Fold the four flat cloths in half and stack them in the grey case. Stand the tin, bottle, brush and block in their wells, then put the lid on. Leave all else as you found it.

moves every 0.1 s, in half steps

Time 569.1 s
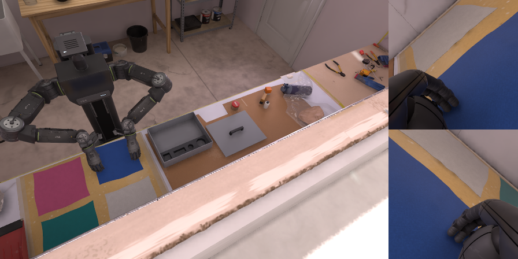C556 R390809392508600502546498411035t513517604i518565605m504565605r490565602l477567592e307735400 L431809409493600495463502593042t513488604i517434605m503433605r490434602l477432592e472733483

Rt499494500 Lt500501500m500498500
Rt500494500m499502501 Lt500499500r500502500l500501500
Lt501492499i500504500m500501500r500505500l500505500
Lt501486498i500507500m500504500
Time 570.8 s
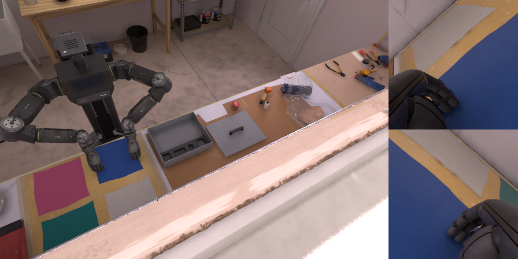C556 R390809392508600502546498411038t513515604i518565605m504565605r490565602l476567592e307735400 L431809409493600495463502593042t513489605i517435605m504434605r490434602l476432592e472733484

Rt500493500m499506501
Rt500493500
Lm500495501
Rt500496500i500502500m500507500r500502500l501502500 Lt500505500i500497500m500493501r500498500l501498500
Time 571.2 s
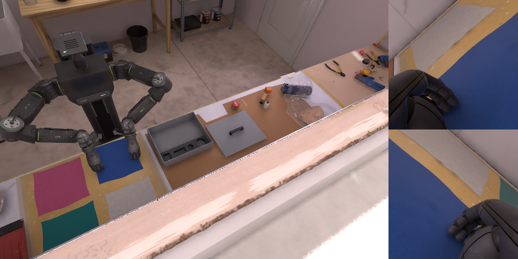C556 R390809392508600502546498411048t513507604i518567605m503569605r490568602l476570592e307735400 L431809409493600495463502593045t513490605i517433605m503433605r490432602l476430592e472733483

Rt500500501 Lm500492501
Rt500500501i500504500m500508500r500504500l500503500 Lt500507500i500496500m500490501r500497500l500497500
R500500500
R500498500t500497500i500504500m500501500r500504500l500502500 L500500500t500507499i500497500m500490500r500496500l500499500
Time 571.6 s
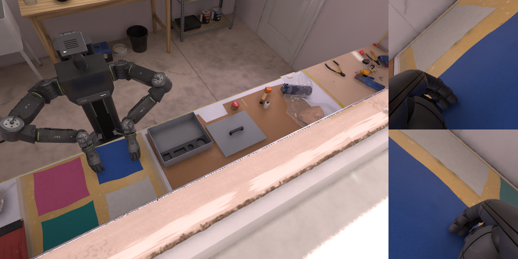C556 R390809392508600502546498411055t513507605i518571605m503577605r490572602l477574592e307735400 L431809409493600495463502593057t512496605i517428605m503426605r490429602l477427592e472733483

R500496500500500500500m500498500l500502499 L500496500t500504500m500492500l500498499
R499492502t500495499i500504500m500499500r500503500l500503499 L500492500503500499500t500501500i500496500m500491500r500496500l500496499
R499488502 L499490502t500499500i500497500m500495500
R499490502499498502500t500496500i500504500m500503500r500504500l500505498 L498490504502500496500t500501500i500496500m500500499r500496500l500496499
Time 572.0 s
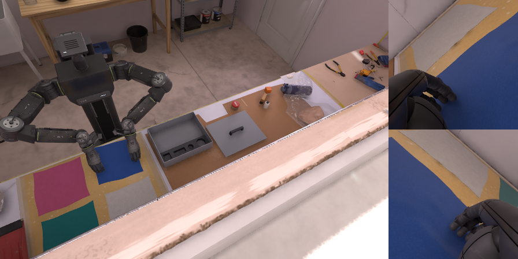C556 R390808392508600503546499411061t512502604i518576605m503576605r489575602l477576591e307735400 L431808409493600496463501593065t512498604i518425605m503417605r490424602l476423591e472733483

R499492502496498503500 Lt500501500i500497500m500504500
R501496503496498503500t500496500i500504500m500504500r500505500l500505498 L499496502500502496500t500504500i500495500m500502500r500495500l500496498
R501498503496498503500m500503500 Li500497500
R501500503498498504500t500496500i500505500m500505500r500505500l499506497 L499498502500502496500t500504500i500496500m500497500r500495500l500496498
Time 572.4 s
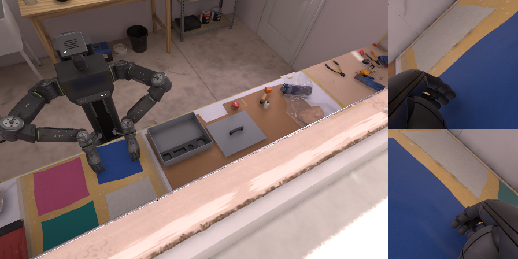C556 R390808392506600501547498412070t512498604i518580605m503580605r489581603l477581589e307734400 L431808409495600496463502593070t512502604i518420605m503420605r489419602l477421590e472732483

R499500502498498504500 Li500497500
R499500502498496504500t500497500i500503500m500504500r500503500l500503498 L497500501500502496500t500503500i500496500m500496500r500497500l499495498
Rm500502500 L497500501i500498500
Ri500501500
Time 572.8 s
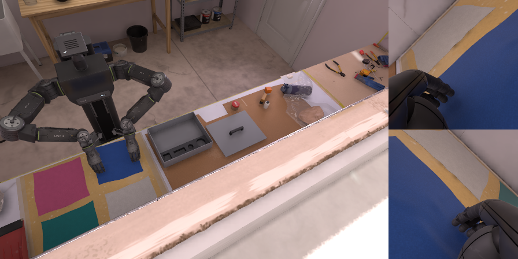C556 R390808392505600500549498413077t512494604i518584605m503584605r489584603l477581589e308734400 L431808409497600496464502593078t512506604i518415605m503415605r489415603l476417588e471732483

L499498502501500498500
R499498502497500501500
hold
hold
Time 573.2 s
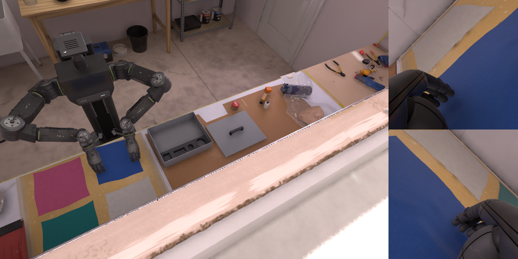C556 R390808392504600499549497413078t512494604i518585605m503584605r489584603l477581589e308734400 L431808409498600497464502593078t512506604i518415605m503415605r489415603l476416588e471731482

R499498502500500500500
L499500502
hold
R498500504
R495500509500504500500e506496501 L498500504498502499500
R493500514498510499500e509496500 L495500506498504499500
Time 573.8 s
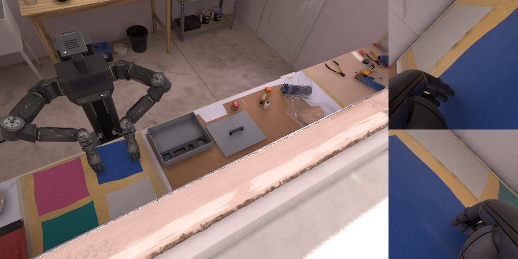C556 R390808392504600500548498412078t512494604i518585605m503584605r489584603l477581589e308733400 L431808409498600497464502593078t512506604i518415605m503415605r489415603l476416588e471731482

R491502518498512499500 L494502508498508499500
R494504517498514499500 L494504508498508499500
R494508512 L495508504
R496508507 L496508503
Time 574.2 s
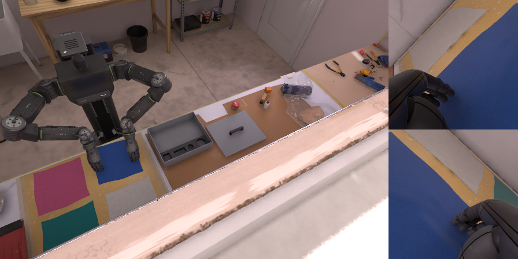C556 R389809395505600498542496409078t512494604i518585605m503584605r489584603l477581589e310734400 L430809410498600496468504595078t512506604i518415605m503415605r489415603l476416588e472732483

R498508504 L499506502
L499504502
hold
R499502502 Lt501500500
hold
Rt501502500i500498500m500498500r500499500l499502499 Lt501498500i500502500m500502500r500502500l501501500
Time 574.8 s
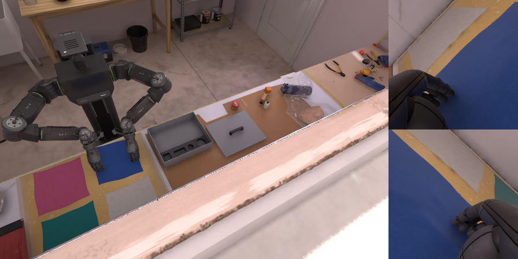C556 R389809395504600499541497409078t512494604i518585605m503584605r489584603l477581589e310734400 L430809410498600496468503595078t512506604i518415605m503415605r489415603l476416588e472733483

Rt501507501i500496501r500494500l499498501 Lt501493501i500503500r500506500l501504502
Rt501516502i500492501m500496500 Lt501484502i500508501m500504500
Rt501530500i499485501m500492500r500495500l500498501 Lt501470500i500514501m500508500r500504500l500504502
Rt500500499i500501499m500499500r500501500l500503499 Lt500499500i500500499m500502500r500499500l500499500
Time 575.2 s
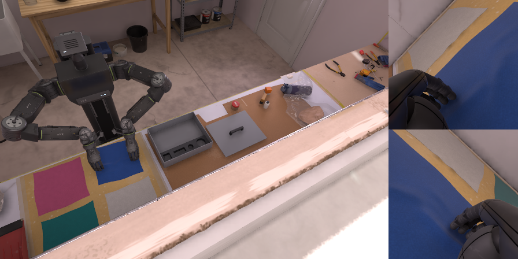C556 R389809395504600499542497409059t512505606i518575606m503579605r489579603l477578590e310734400 L430809410498600496468503595061t512495606i518425606m503420605r489421602l477420590e472732483

Ri500506499m500501500 Lt500507499i500495499m500499500
Rt500485498 Lt500514498l500498499
Rt500488499 Lt500512498
Rt501491499 Lt501509498i500499500
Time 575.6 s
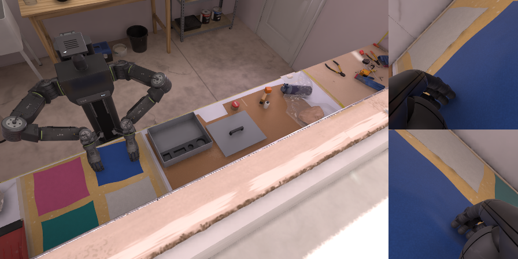C556 R389809395504600499542497409071t512497604i518581605m503580605r489580603l477582589e310734400 L430809410498600496468503595070t512502604i518420605m503420605r489420603l477420590e472732482

hold
Rt501498500 Lt501502500
Rt501500500
Rt500501500 Lt500499501
Rt500504501r500497500l500497501 Lt500491501i500503500m500502500r500504500l500503501
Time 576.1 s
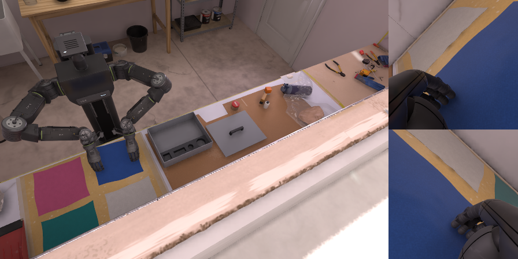C556 R389810395504600499541497409075t513493604i518581605m503580605r489580603l477582589e310734400 L430810410498600496468503595075t513506604i518419605m503420605r489420603l477420590e472733483

Rt500521502i500491501m500495500r500495500l500495502 Lt500477502i500510501m500505500r500505500
Rt501538499i500482500m500490499 Lt501463499i499517501m500509500l500502501
Rt503546494i499478499m500488499r500497500 Lt500499500i500498500m500499500r500498500l499496499
Rt500491499i500507499m500504500r500503500l500504498 Lt500511499m500497500
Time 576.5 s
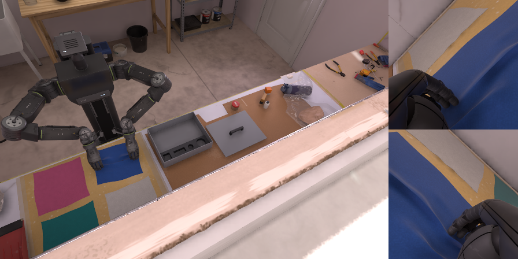C556 R389809395504600499542497409029t513526604i517564606m503571605r489575603l477575592e310734400 L430809410498600496468503595043t513484605i517431606m503426605r489423603l477423591e472732483

Rt499471500m500508501 Lt500520498m500496500
Ri501518499 Lt500516498
Rt499477498i500506499 Lt500511498
Rt500486498i500501500 Lt500507499
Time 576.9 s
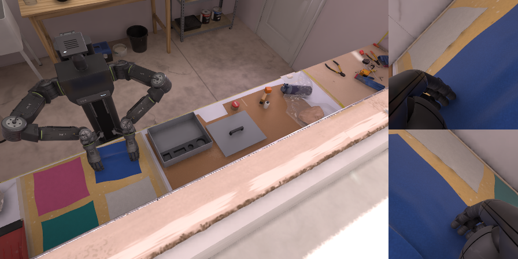C556 R389809395504600499541497409064t512502605i518579605m503579606r489579603l478577591e310734400 L430809410498600496468503595069t512503604i518422606m503422605r489421603l477422590e472733482

Rt500491498
Rt500496499 Lt501501500m500499500
R499498502t500499500 L499498502500500500500t501499500
Rt500505501 Lt501498500
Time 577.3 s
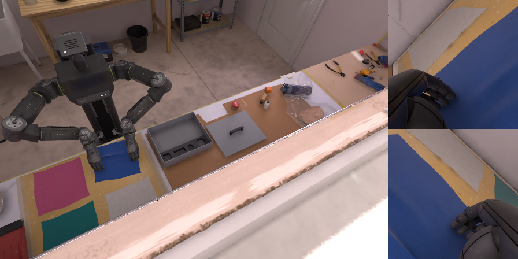C556 R389810395505600498541497409075t512492603i518579605m503579605r489579603l478577591e310734400 L430810410498600496468503595072t512505603i518422606m503422605r489421603l477422590e472733483

Rt500507501 Lt501498500
Rt500507501 Lt500497501
Rt500506501 Lt500497501
Lt500496501
